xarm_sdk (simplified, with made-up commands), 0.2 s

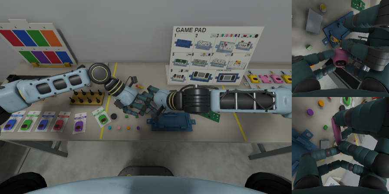R 401 -9 878, 42 59 -69, 42 54 73, 0, tips 19 -6 109, 19 8 110, -19 6 108, -19 -5 109. L 347 6 877, -30 -64 -71, -30 -64 71, 22, tips 18 20 108, 19 -19 107, -19 -18 106, -19 18 106. Base. Head 0 56. Camera 124 0 1323, 56 0 -83, 0 -100 0
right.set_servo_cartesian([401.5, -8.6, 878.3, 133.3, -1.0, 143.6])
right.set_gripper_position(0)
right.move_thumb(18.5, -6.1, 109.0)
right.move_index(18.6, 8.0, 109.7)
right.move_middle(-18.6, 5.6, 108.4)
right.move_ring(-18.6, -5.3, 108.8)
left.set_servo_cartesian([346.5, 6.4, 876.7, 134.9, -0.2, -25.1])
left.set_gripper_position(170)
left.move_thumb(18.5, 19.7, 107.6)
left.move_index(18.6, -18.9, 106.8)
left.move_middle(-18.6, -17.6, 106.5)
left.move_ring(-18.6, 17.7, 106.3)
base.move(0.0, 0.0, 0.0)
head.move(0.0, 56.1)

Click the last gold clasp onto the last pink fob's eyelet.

right.set_servo_cartesian([395.5, -5.1, 878.8, 133.3, -0.9, 143.9])
right.move_thumb(18.5, -1.2, 105.3)
right.move_index(18.6, -0.1, 103.3)
right.move_middle(-18.6, -1.9, 102.9)
right.move_ring(-18.6, 1.9, 103.2)
left.set_servo_cartesian([350.0, 4.8, 877.1, 134.9, 0.0, -25.1])
left.set_gripper_position(56)
left.move_thumb(18.5, 11.4, 103.3)
left.move_index(18.6, -3.2, 93.8)
left.move_middle(-18.6, -5.5, 99.3)
left.move_ring(-18.6, 3.9, 94.7)
head.move(-0.1, 56.0)
